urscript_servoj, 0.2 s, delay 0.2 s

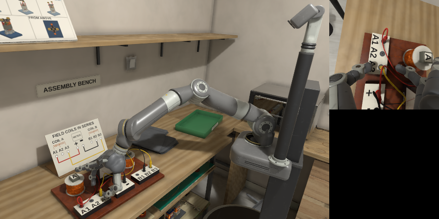R joints -29 62 49 64 139 -51 -80, 554 672 75, 24 42 -88, 97 -15 19, 60, tips 0 -43 167, 30 125 157, 0 40 169, -30 125 157. Torso joints 656. Base. Camera -45 1245 743, 45 -82 -36, -87 -50 5
servoj([-0.5004, 1.0893, 0.8515, 1.1185, 2.4175, -0.8830, -1.4039])
rq_move(155)
set_thumb([0.000, -0.043, 0.167])
set_index([0.030, 0.125, 0.157])
set_middle([0.000, 0.040, 0.169])
set_ring([-0.030, 0.125, 0.157])
set_torso([0.656])
set_base([0.000, 0.000, 0.0000])

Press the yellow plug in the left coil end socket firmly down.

servoj([-0.4819, 1.0234, 0.8842, 1.1540, 2.4529, -0.9337, -1.3801])
rq_move(154)
set_middle([0.000, 0.041, 0.169])
set_base([0.000, 0.000, 0.0003])
